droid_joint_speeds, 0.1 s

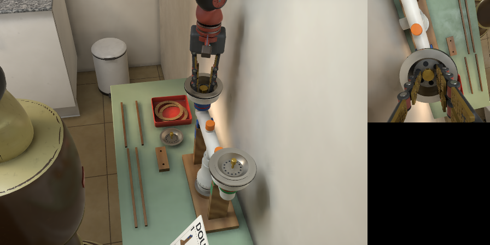R joints -14 13 31 90 0 47 -62, 581 132 329, -1 -1 -100, -97 24 0, 31. Torso joints 419. Camera 351 -675 1011, 15 69 -71, 98 -19 2

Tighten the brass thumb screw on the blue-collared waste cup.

[0.02, 0.00, 0.00, 0.01, 0.03, -0.01, -2.10, 0.76, 0.000]
